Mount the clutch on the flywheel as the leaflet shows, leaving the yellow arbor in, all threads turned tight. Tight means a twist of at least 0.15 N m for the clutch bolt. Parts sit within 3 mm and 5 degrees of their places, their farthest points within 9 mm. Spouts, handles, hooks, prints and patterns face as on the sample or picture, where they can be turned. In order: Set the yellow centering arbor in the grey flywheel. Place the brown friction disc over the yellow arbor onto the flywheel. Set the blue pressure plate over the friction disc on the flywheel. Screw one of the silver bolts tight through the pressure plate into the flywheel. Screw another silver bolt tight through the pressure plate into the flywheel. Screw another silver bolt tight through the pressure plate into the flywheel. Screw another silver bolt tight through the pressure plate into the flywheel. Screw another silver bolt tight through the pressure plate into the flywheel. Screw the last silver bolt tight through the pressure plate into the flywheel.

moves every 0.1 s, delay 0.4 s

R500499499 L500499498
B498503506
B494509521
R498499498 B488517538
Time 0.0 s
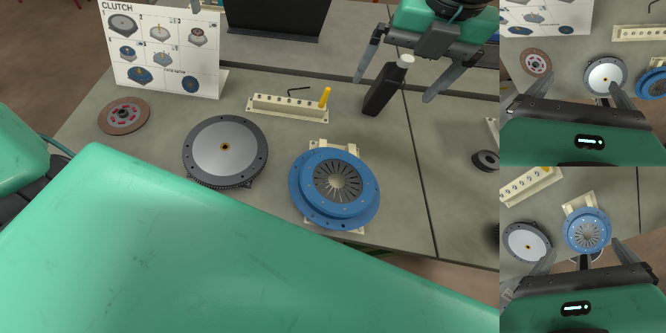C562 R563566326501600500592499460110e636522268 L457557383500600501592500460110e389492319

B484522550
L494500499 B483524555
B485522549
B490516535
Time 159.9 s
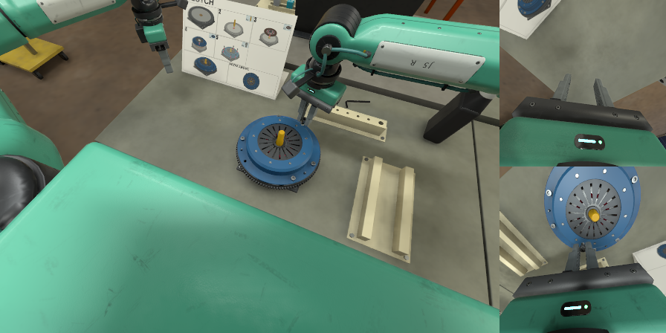C562 R530606339500600500425500566012e613542295 L436605397500600499533499406046e371549330

R458499482500504501500
R464499484500503500500
R473500488500503500500
R484504492
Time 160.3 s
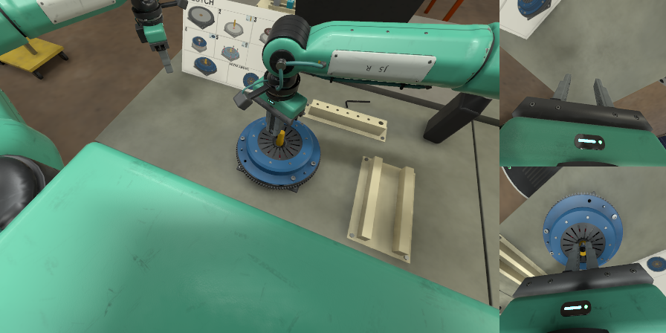C562 R510606331500600500431500572012e599541303 L436605397500600499533499406046e372549330

R493511495
R498519498
R500525499
R500528498
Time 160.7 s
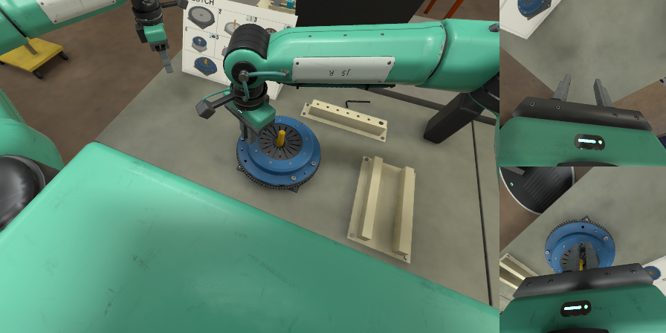C562 R497607326500600500434500575012e589541307 L436605397500600499533499406046e372549330

R500527498
R501523499
R501516499
R501509499
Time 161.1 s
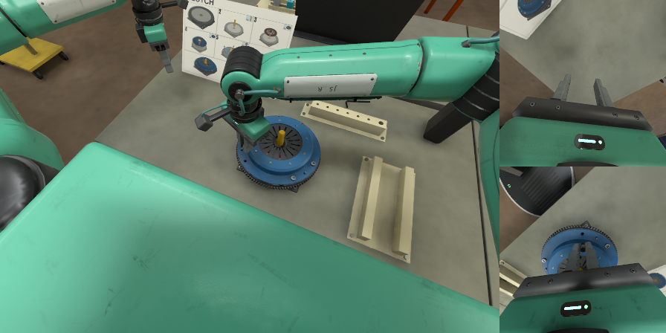C562 R496617326500600500433500575012e588547308 L436605397500600499533499406046e372549330

R501503499
hold
hold
hold
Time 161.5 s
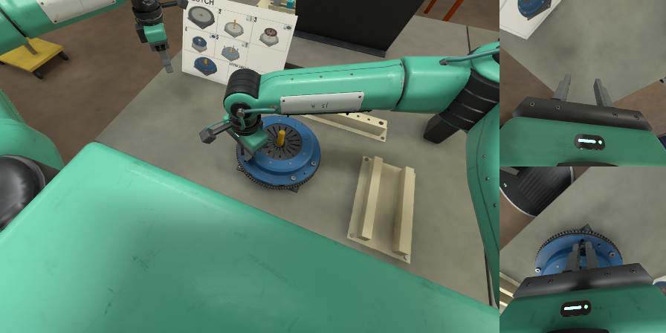C562 R496625326500600500433500575012e587552308 L436605397500600499533499406046e372549330

hold
R500500498
R500501498
R499501497
R499502497
R500503498
R501505499
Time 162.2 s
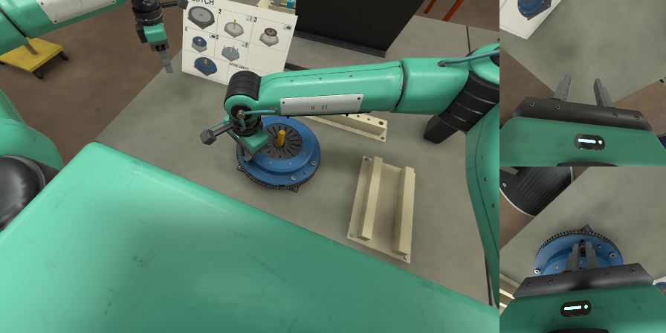C562 R496626326500600500433500575012e587552308 L436605397500600499533499406046e372549330

R501506499500502500500
R500506498500504500500
R500505498500510500500
R500503499500517500500
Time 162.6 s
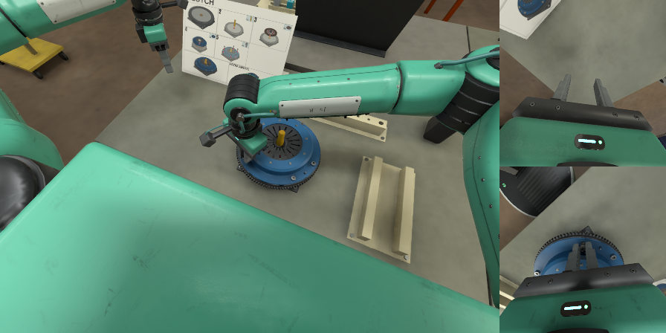C562 R496627325500600500433500575012e587553308 L436605397500600499533499406046e372549330

R501501499500516500500
R501500499500512500500
hold
R501500498500502500500
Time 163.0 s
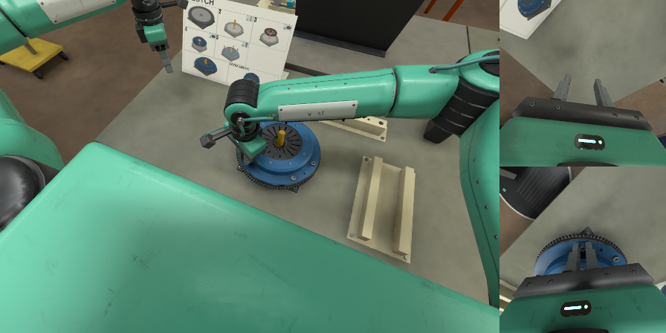C562 R496630325500600500443500582012e587554308 L436605397500600499533499406046e372549330

hold
hold
R501500498500500500503
hold
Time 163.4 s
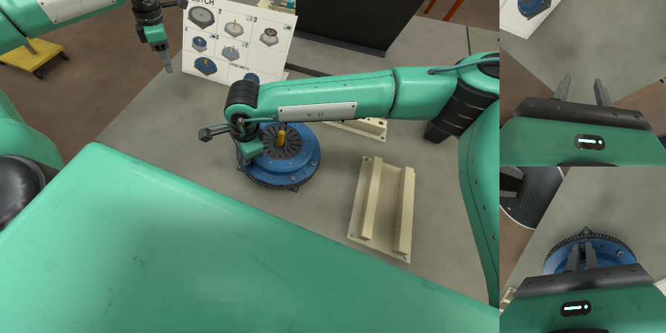C562 R496630326500600500455500589012e587555308 L436605397500600499533499406046e372549330

R500500499
R499499503
R496499505
R490499499
